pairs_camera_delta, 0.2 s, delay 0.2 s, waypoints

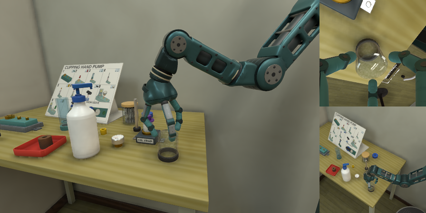R 24 74 438, 21 96 18, 93 -14 -34, 66, tips 0 -42 152, 36 21 152, -35 20 152. Base. Camera 261, -2 -97 -24

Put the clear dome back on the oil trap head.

position x=+1 y=+26 z=+5 rotation rx=-0.1 ry=+0.1 rz=+0.2 grip=+5 thumb thumb_x=+0 thumb_y=-2 thumb_z=+1 index index_x=+3 index_y=+1 index_z=+0 middle middle_x=-3 middle_y=+1 middle_z=+0 | base forward=+0 left=+0 turn_left=+0.0
